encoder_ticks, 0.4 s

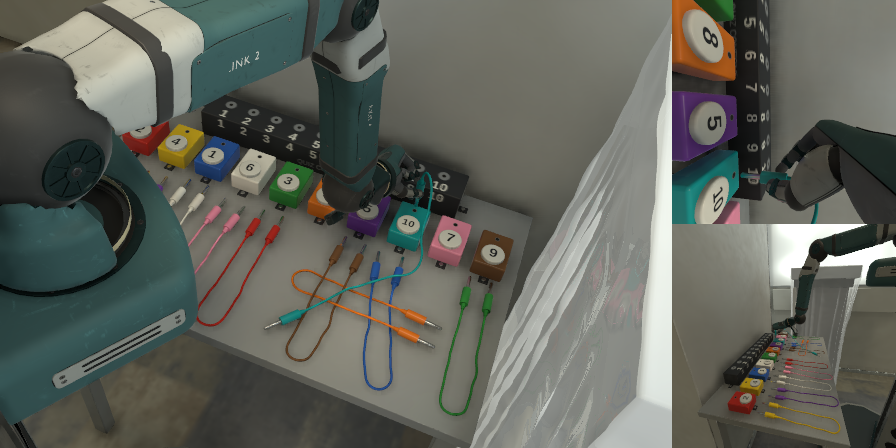R joints -13 87 85 -57 -51, 672 121 821, 65 -33 -68, 60 78 20, 2, tips 17 36 123, 16 60 125, 7 45 63. Torso joints 831. Base. Camera -12 -411 1653, 46 48 -75, 79 -60 9
1904,3035,3020,1398,1463,2,17,36,123,16,60,125,7,45,63,831,0,0,2048

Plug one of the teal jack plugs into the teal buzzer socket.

1903,3047,2999,1427,1462,0,17,49,119,18,46,120,7,45,63,831,0,0,2048
